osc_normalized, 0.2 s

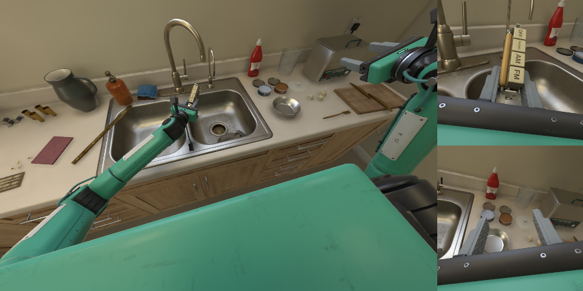R 441 -531 1301, 95 -15 -28, -1 -91 42, 66. L 710 -60 1034, 84 -53 -10, -54 -84 -9, 29. Camera 123 -21 1504, 53 -15 -83, -28 -96 0

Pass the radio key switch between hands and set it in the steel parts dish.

[0.008, 0.119, -0.096, -0.008, 0.065, 0.159, -0.20, -0.086, -0.102, 0.071, 0.040, -0.025, -0.203, 1.00]
